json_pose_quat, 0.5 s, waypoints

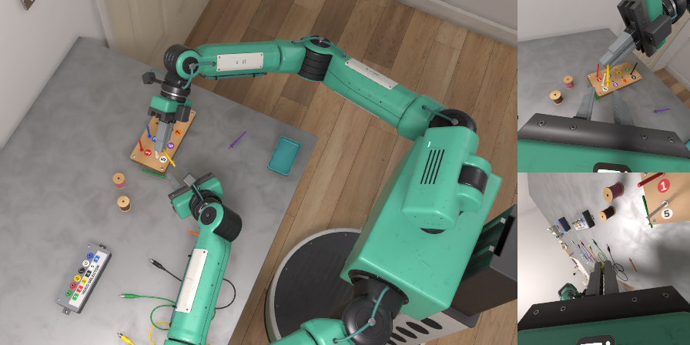R 663 97 167, -17 78 -60, -18 -62 -76, 4. L 586 139 173, 76 -39 -51, -47 -88 -3, 29. Camera 264 551 1457, 12 -37 -92, -87 -49 8
{"right": {"position": [0.663, 0.097, 0.167], "rotation": [0.433, -0.892, 0.045, 0.117], "gripper": 0.004}, "left": {"position": [0.586, 0.139, 0.173], "rotation": [0.106, 0.842, -0.219, 0.481], "gripper": 0.029}}

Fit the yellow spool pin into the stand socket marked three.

{"right": {"position": [0.685, 0.067, 0.164], "rotation": [0.395, -0.917, -0.058, -0.017], "gripper": 0.000}, "left": {"position": [0.560, 0.168, 0.118], "rotation": [0.148, 0.834, -0.301, 0.438], "gripper": 0.037}}
